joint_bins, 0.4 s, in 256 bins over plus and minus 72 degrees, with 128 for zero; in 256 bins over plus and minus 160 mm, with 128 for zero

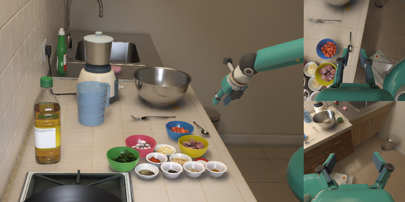R joints 45 -40 124 43 59 103, 317 -331 308, 83 19 -52, 21 -98 -3, 96. L joints 13 -5 120 14 37 117, 450 263 157, 51 -33 -79, -58 -82 -3, 32. Torso joints 508. Camera -175 1521 696, 55 -74 -38, -78 -62 8

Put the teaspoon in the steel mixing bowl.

128 128 128 128 128 128 255 115 162 107 92 133 168 86 128
